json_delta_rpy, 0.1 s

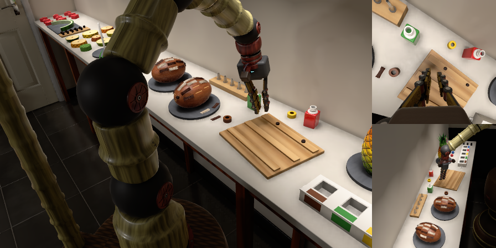R 585 -173 940, 8 -18 -98, -10 -98 18, 18. Base. Camera -356 -279 1510, 77 32 -55, 32 -94 -11

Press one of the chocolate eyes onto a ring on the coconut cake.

{"arm": {"position": {"x": 0.6, "y": -14.3, "z": -7.0}, "rotation": {"roll": 1.8, "pitch": 0.9, "yaw": -2.3}}}
